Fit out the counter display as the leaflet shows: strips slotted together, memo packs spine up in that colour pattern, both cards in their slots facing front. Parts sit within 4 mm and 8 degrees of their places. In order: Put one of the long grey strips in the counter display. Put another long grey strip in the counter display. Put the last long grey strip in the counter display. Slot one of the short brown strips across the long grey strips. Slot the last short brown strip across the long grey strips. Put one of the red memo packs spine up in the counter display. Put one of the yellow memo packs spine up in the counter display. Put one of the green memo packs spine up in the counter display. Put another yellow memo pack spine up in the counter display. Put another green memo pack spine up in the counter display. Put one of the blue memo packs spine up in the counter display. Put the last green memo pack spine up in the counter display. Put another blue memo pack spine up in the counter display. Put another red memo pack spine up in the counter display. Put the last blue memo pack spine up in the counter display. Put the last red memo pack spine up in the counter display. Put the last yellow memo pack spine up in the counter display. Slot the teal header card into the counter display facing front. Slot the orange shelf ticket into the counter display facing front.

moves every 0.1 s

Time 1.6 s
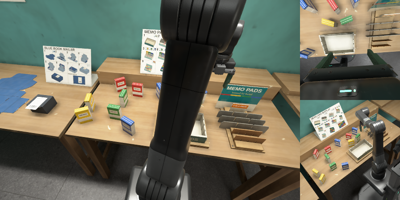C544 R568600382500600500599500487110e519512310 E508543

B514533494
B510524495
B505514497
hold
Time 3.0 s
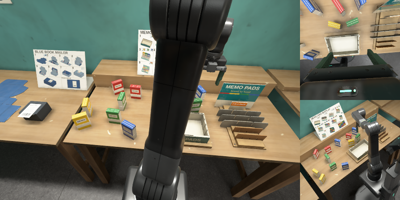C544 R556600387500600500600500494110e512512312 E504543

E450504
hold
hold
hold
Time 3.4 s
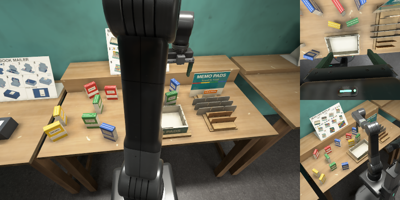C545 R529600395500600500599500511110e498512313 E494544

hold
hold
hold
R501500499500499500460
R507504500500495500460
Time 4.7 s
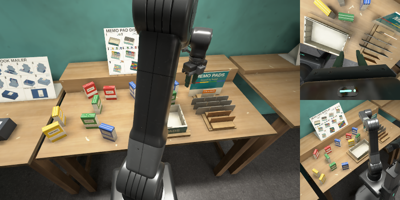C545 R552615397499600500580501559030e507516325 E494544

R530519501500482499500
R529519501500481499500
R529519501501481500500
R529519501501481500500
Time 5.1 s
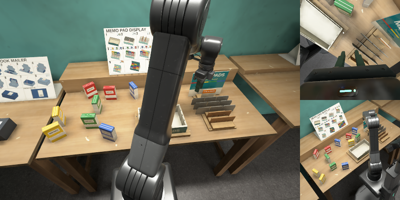C545 R565624398499600500561500579030e514521332 E494544

R530518501500482499500
R529518501500482499500
R529519501500481500500
R529519501500481500500
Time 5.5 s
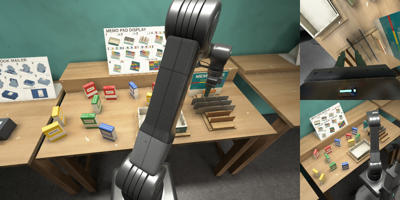C545 R578633399499600500536501593030e523526339 E494544

R529519501501481499500
R529518501501482499500
R529518501500482499500
R529519502500481500500
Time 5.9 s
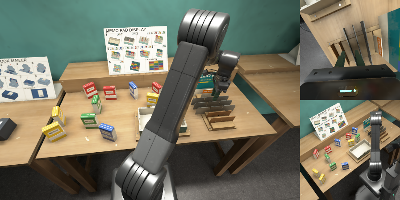C545 R591641400500600500509500600030e532534345 E494544

R528518501500482500500
R523514500501485499500
R517510500501489499500
R508505500500494500500
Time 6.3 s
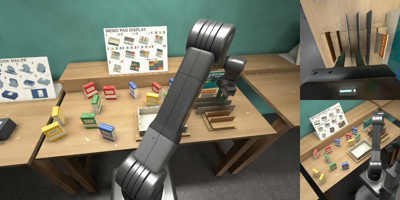C545 R600647401500600500489500599030e539540348 E494544

R503502499500498500500
R500499499
hold
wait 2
R498499498
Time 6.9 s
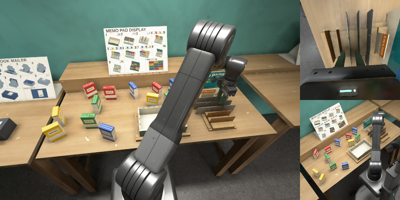C545 R600647401500600500488500599030e540541349 E494544

R498498498
hold
hold
hold
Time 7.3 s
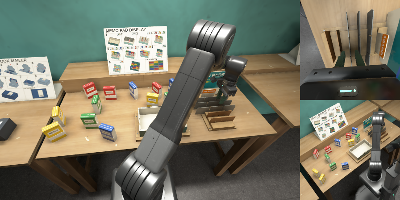C545 R600647400500600500488500599030e540541348 E494544

R499509498
R499518498
R499523499
R499523499
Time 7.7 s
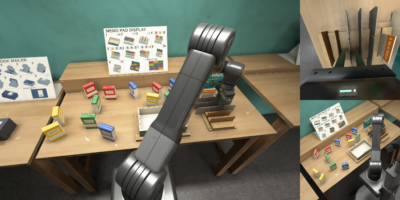C545 R600655400500600500488500599030e541543350 E494544

R499523499
R499520499
R499512499
R499504499
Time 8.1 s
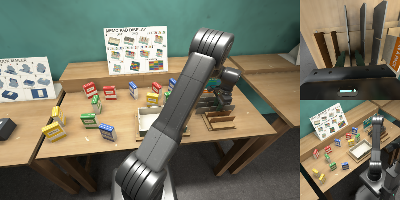C545 R600662400500600500488500599030e543547353 E494544

hold
R499499499500500500470
hold
hold
hold
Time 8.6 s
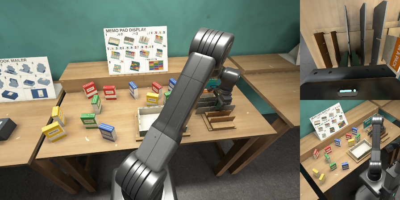C545 R600662400500600500488500599003e543547353 E494544

hold
hold
R500496499
R499486499
R497475498
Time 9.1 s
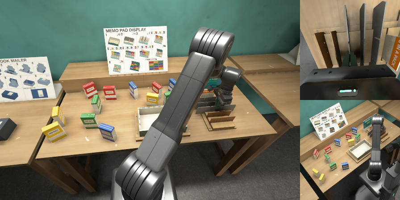C545 R600660400500600500488500599002e543546352 E494544

R488468497
R478468496
R466472495
R458477494
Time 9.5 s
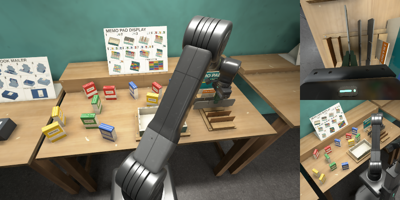C545 R594649399500600500488500599002e535537347 E494544

R454481493
R452484493
R451488493
R450491493
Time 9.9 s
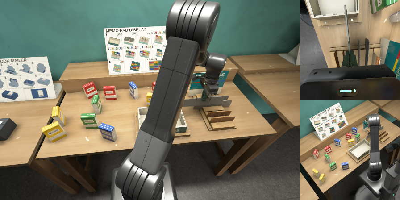C545 R572641396500600500488500599002e522527340 E494544

R449492492
R448493492
R448493492
R448493493
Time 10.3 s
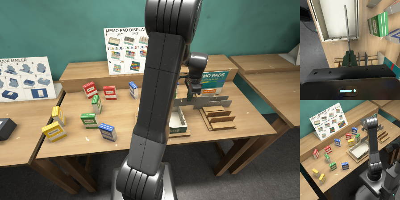C545 R550638393500600500488500599002e510520333 E494544

R447492492
R447493492
R448493492
R450493493
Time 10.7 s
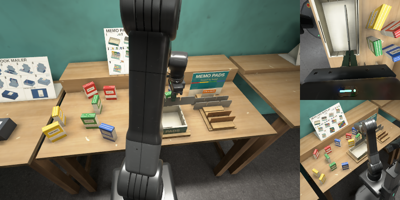C545 R527635390500600500488500599002e500516326 E494544

R458494494
R469496495
R484498498
R495499499
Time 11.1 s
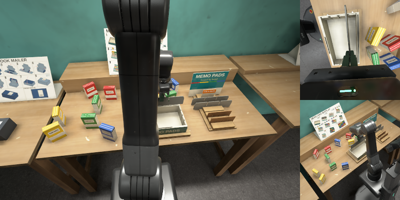C545 R514634388500600500488500599002e495514321 E494544

hold
hold
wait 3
R500500500
hold
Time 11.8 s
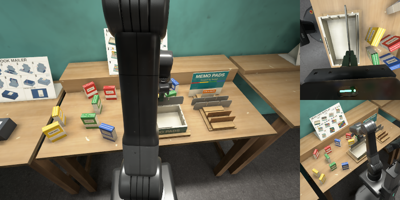C545 R514634388500600500488500599002e495514321 E494544

hold
hold
R500513499
R499525499
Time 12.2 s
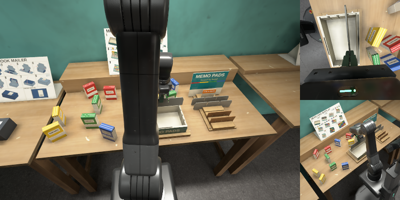C545 R514638388500600500488500599002e495515323 E494544

R499527500
R500522499
R500517499
R500514499
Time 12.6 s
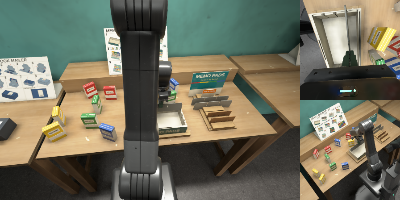C545 R514647388500600500488500599002e495518330 E494544

R499515499
R500517499
R500519499
R500521499
